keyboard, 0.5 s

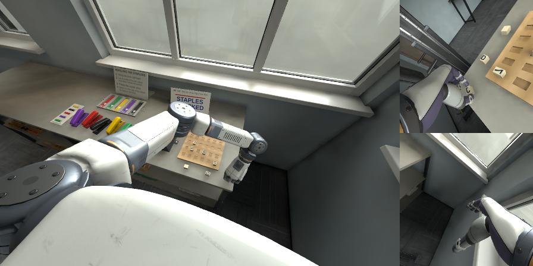R 548 371 23, 0 100 0, 38 0 93, 96, tips 15 -12 123, 21 106 124, 4 106 125, -13 107 122, -28 104 102. L 145 654 227, 0 100 0, 68 0 73, 12, tips 15 -27 124, 16 -66 125, 7 -43 74, -10 -40 66, -21 -39 60. Base. Head 22 53. Camera 676, 0 80 60, 100 0 0

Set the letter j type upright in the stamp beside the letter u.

L> x12 thumb 0 -5 -2 index 0 6 -2 middle 0 0 -2 ring 0 0 -3 little 1 0 -3
